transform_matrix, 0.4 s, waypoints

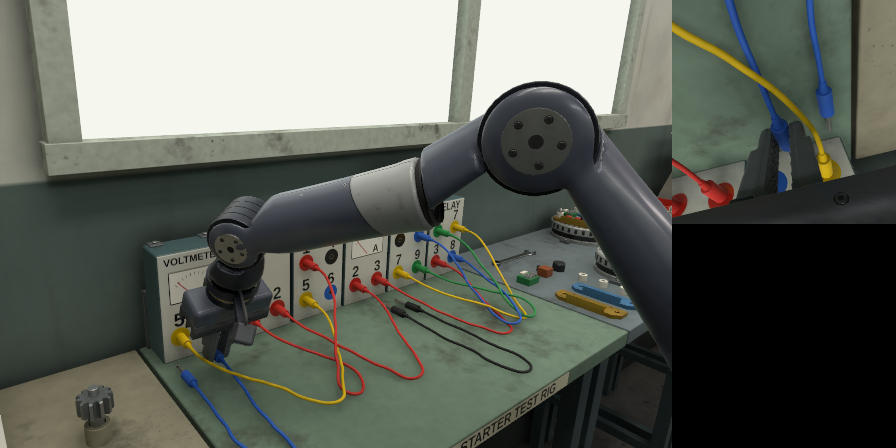R 575 407 40, 41 8 -91, -20 98 0, 13. Base. Camera -78 557 423, 85 -44 -28, -45 -89 3
matrix: -0.889 -0.201 0.412 0.575 -0.184 0.979 0.082 0.407 -0.420 -0.003 -0.907 0.040; gripper: 0.013
base: 0.000 0.000 0.000

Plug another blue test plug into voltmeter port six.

matrix: -0.888 -0.201 0.412 0.588 -0.183 0.980 0.083 0.381 -0.421 -0.001 -0.907 0.053; gripper: 0.000
